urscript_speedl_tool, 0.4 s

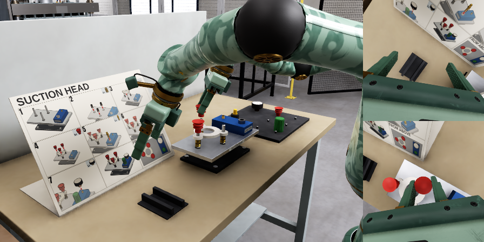R 60 320 972, -43 90 -1, -2 1 100, 34. L -84 329 728, -38 92 11, 28 0 96, 110. Base. Camera 482, 0 35 94, 100 0 0

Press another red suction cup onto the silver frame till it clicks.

speedl(in_tool([-0.002, -0.001, 0.006, 0.00, 0.00, 0.00]), a=5) # right
rq_move(255) # right
speedl(in_tool([0.000, 0.000, 0.000, 0.00, 0.00, 0.00]), a=5) # left
rq_move(0) # left
set_base([0.000, 0.000, 0.000])
